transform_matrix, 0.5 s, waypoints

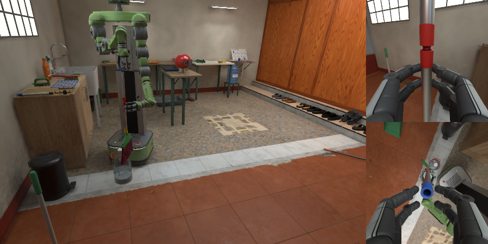R 484 183 1101, 0 0 -100, -67 -75 0, 31, tips 19 -23 147, 18 24 147, -18 23 147, -18 -23 146. L 497 162 785, 71 -71 0, -71 -71 0, 13, tips 18 13 146, 18 -16 145, -18 -15 146, -18 14 146. Base. Camera 2040 807 1347, -92 -9 -39, -11 99 2
right matrix: 0.746 -0.666 0.002 0.484 -0.666 -0.746 -0.001 0.183 0.002 -0.001 -1.000 1.101; gripper: 0.031; thumb: 0.019 -0.023 0.147; index: 0.018 0.024 0.147; middle: -0.018 0.023 0.147; ring: -0.018 -0.023 0.146
left matrix: 0.000 -0.709 0.705 0.497 0.003 -0.705 -0.709 0.162 1.000 0.002 0.002 0.785; gripper: 0.013; thumb: 0.018 0.013 0.146; index: 0.018 -0.016 0.145; middle: -0.018 -0.015 0.146; ring: -0.018 0.014 0.146
base: 0.000 0.000 0.000

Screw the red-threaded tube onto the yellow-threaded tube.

right matrix: 0.990 0.139 0.001 0.480 0.139 -0.990 -0.004 0.169 0.001 0.004 -1.000 1.101; middle: -0.018 0.023 0.146
left matrix: 0.000 -0.709 0.705 0.497 0.002 -0.705 -0.709 0.162 1.000 0.002 0.002 0.786; gripper: 0.000; thumb: 0.018 -0.011 0.134; index: 0.018 0.019 0.124; middle: -0.018 0.021 0.125; ring: -0.018 -0.020 0.126
